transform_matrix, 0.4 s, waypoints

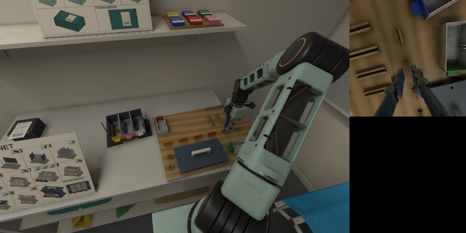R 469 -295 63, 0 0 -100, -100 -5 0, 20. Base. Head -12 47. Camera -2 118 741, 66 -14 -73, -21 -98 0
matrix: 0.049 -0.999 -0.003 0.469 -0.999 -0.049 0.001 -0.295 -0.001 0.003 -1.000 0.063; gripper: 0.020
base: 0.000 0.000 0.000
head: -0.211 0.824

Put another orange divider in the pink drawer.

matrix: 0.049 -0.999 -0.003 0.469 -0.999 -0.049 0.000 -0.295 0.000 0.003 -1.000 0.047
